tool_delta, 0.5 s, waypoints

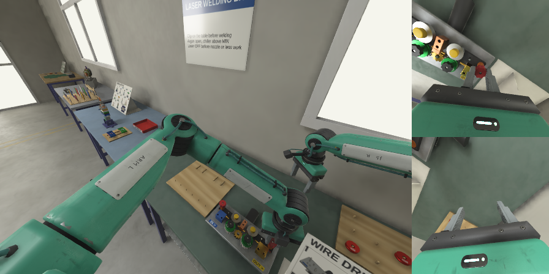R 392 497 416, 0 100 0, -11 0 99, 78. L 230 584 229, -1 100 -1, 94 1 -33, 25. Base. Camera 687, 0 55 84, 100 0 0

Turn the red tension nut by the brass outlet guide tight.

R500500500 L500500500499500502515 B500500500
